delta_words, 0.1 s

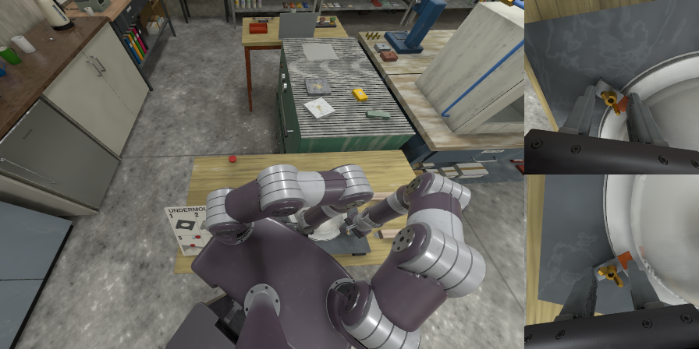R 411 864 184, 0 100 0, -50 0 86, 42. L 174 866 174, 0 100 0, 29 0 96, 42. Base. Head 34 60. Camera 945, 0 87 50, 100 0 0

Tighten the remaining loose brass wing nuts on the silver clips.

R near 1 ccw 28 L right 0 ccw 29 B500500500 E500500
